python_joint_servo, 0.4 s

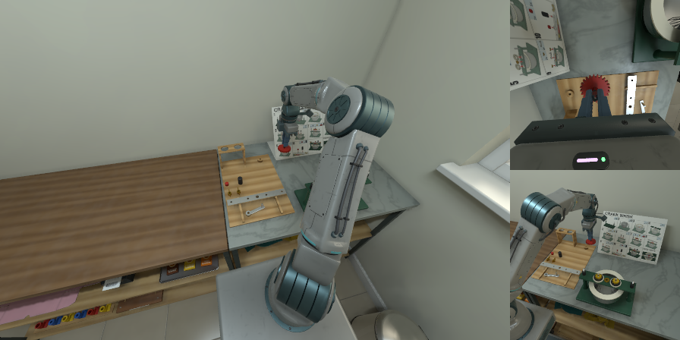R joints 42 36 38 83 -23 69 89, 600 -169 209, 1 0 -100, -100 1 -1, 9. Torso joints 534. Base. Head -14 46. Camera 2 130 696, 68 -17 -72, -25 -97 0
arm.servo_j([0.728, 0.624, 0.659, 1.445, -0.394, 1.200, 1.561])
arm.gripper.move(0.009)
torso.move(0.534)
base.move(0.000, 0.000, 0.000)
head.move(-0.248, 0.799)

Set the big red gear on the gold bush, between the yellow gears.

arm.servo_j([1.006, 0.452, 0.684, 1.677, -0.311, 1.119, 1.356])
arm.gripper.move(0.000)
base.move(0.000, 0.000, 0.001)
